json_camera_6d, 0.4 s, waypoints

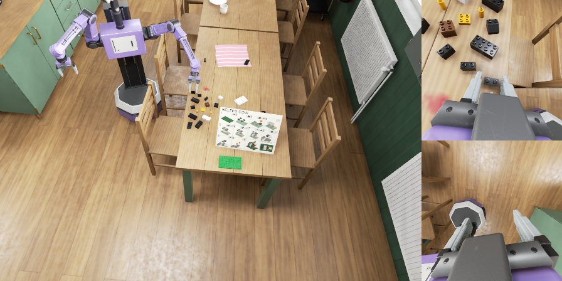R -1054 -502 2037, -4 55 84, -96 22 -19, 94. L -144 -404 2238, -10 96 26, -99 -11 2, 43. Base. Camera 2431, 4 -55 -84
{"right": {"position": [-1.054, -0.502, 2.037], "rotation": [0.282, 0.809, -0.515, -0.959, 0.215, -0.186], "gripper": 0.094}, "left": {"position": [-0.144, -0.404, 2.238], "rotation": [-0.051, 0.261, -0.964, -0.994, -0.109, 0.023], "gripper": 0.043}, "base": [0.000, 0.000, 0.000]}

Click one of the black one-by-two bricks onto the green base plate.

{"right": {"position": [-1.053, -0.502, 2.037], "rotation": [0.282, 0.809, -0.515, -0.959, 0.215, -0.186], "gripper": 0.094}, "left": {"position": [-0.135, -0.450, 2.218], "rotation": [-0.040, 0.265, -0.963, -0.995, -0.095, 0.015], "gripper": 0.043}, "base": [0.000, 0.000, 0.001]}
